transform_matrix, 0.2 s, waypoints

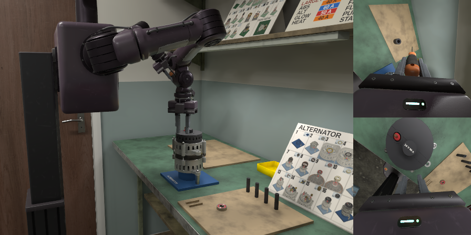R 411 11 237, 0 0 -100, 71 -71 0, 28. L 514 315 436, 64 0 -77, 72 -34 60, 32. Base. Camera -87 -1055 494, 40 90 -17, 91 -40 0
right matrix: 0.705 0.709 0.004 0.411 0.709 -0.705 -0.002 0.011 0.002 0.004 -1.000 0.237; gripper: 0.028
left matrix: 0.264 0.719 0.643 0.514 0.939 -0.345 0.000 0.315 0.221 0.604 -0.766 0.436; gripper: 0.032
base: 0.000 0.000 0.000

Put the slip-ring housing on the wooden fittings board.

right matrix: 0.705 0.709 0.005 0.410 0.709 -0.705 -0.001 0.009 0.003 0.004 -1.000 0.237
left matrix: 0.264 0.718 0.644 0.513 0.939 -0.344 0.000 0.313 0.221 0.605 -0.765 0.437; gripper: 0.023
